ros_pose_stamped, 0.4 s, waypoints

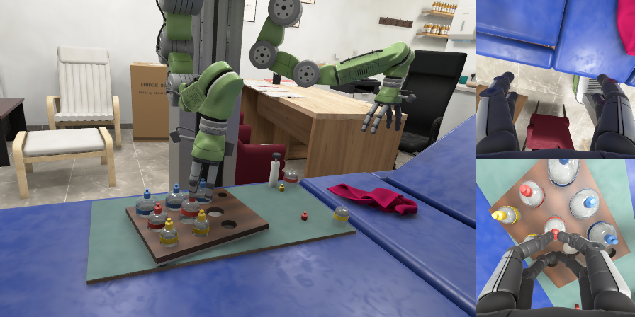R 436 -289 804, -3 -13 -99, -83 55 -4, 3, tips 19 -9 146, 18 10 146, -18 6 146, -18 -5 146. L 376 469 886, 0 0 -100, 0 -100 0, 126, tips 18 74 147, 18 -74 147, -18 -74 147, -18 74 147. Base. Camera 1024 -590 1134, -78 53 -34, 53 84 7
right_pose: {position: {x: 0.4364, y: -0.2893, z: 0.8035}, orientation: {x: 0.472, y: -0.879, z: 0.049, w: 0.045}}
right_gripper: {position: 0.0030}
right_thumb: {thumb_x: 0.0187, thumb_y: -0.0091, thumb_z: 0.1459}
right_index: {index_x: 0.0184, index_y: 0.0099, index_z: 0.1458}
right_middle: {middle_x: -0.0184, middle_y: 0.0057, middle_z: 0.1457}
right_ring: {ring_x: -0.0184, ring_y: -0.0048, ring_z: 0.1458}
left_pose: {position: {x: 0.3757, y: 0.4688, z: 0.8863}, orientation: {x: -1.000, y: 0.000, z: 0.001, w: 0.000}}
left_gripper: {position: 0.1261}
left_thumb: {thumb_x: 0.0184, thumb_y: 0.0740, thumb_z: 0.1466}
left_index: {index_x: 0.0184, index_y: -0.0741, index_z: 0.1465}
left_middle: {middle_x: -0.0184, middle_y: -0.0741, middle_z: 0.1465}
left_ring: {ring_x: -0.0184, ring_y: 0.0741, ring_z: 0.1465}
base: {forward: 0.0000, left: 0.0000, turn_left: 0.000}

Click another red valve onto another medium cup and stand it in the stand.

right_pose: {position: {x: 0.4354, y: -0.2965, z: 0.7983}, orientation: {x: 0.470, y: -0.882, z: 0.009, w: 0.022}}
right_gripper: {position: 0.0000}
right_thumb: {thumb_x: 0.0186, thumb_y: 0.0036, thumb_z: 0.1400}
right_index: {index_x: 0.0184, index_y: -0.0102, index_z: 0.1357}
right_middle: {middle_x: -0.0184, middle_y: -0.0121, middle_z: 0.1367}
right_ring: {ring_x: -0.0184, ring_y: 0.0131, ring_z: 0.1359}
base: {forward: 0.0000, left: -0.0001, turn_left: 0.000}
